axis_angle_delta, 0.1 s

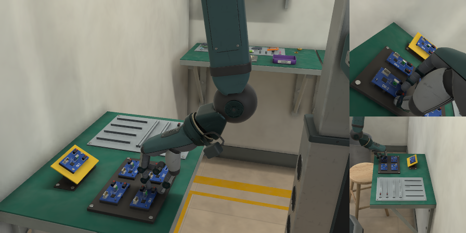R 94 -430 27, 9 -15 -98, -8 -99 14, 4, tips 15 33 124, 16 61 125, 7 44 74. Base. Camera 617 -256 427, -88 -22 -41, -25 97 0

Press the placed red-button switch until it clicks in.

position: 0.0 0.1 0.6; rotation: 1.00 0.00 0.00 2.1; gripper: 0.5; thumb: 0.0 0.0 0.0; index: 0.0 0.0 0.0; middle: 0.0 0.0 0.0
base: 0.0 0.0 0.0
